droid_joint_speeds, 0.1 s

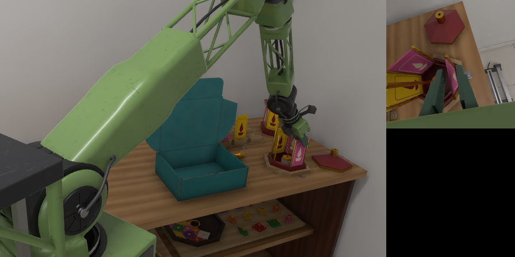R joints 8 55 94 75 -15 -55, 1041 -200 117, 51 -33 -80, -54 -84 0, 22. Torso joints 767. Base. Camera -297 -432 681, 82 43 -39, 50 -86 9

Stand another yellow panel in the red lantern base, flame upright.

[0.00, -0.10, -0.01, 0.40, 0.02, -0.41, 0.79, 0.000, 0.000, 0.000, 0.00]
